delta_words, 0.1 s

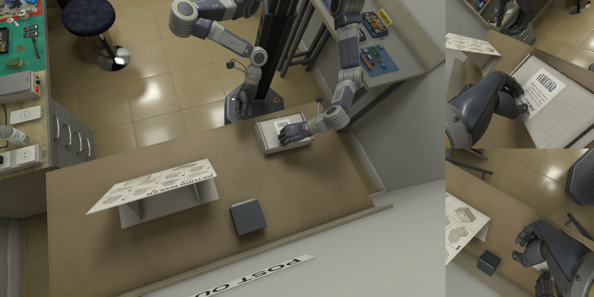R 107 821 456, -4 27 -96, -23 93 27, 18, tips 15 30 124, 21 64 125, 4 63 125, -13 63 121, -27 66 109. L 321 897 392, 3 100 0, 100 -3 2, 22, tips 15 -29 125, 21 -66 125, 4 -65 125, -13 -66 122, -28 -68 109. Base. Camera 983, 3 94 35, 100 -3 0

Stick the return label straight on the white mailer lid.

R down 1 near 1 tipaway 0 open 1t500500500i500500500m499501500r500500500 L right 1 down 8 tipright 1 open 6t500501499i501495501m499494503l500500500 B500500500
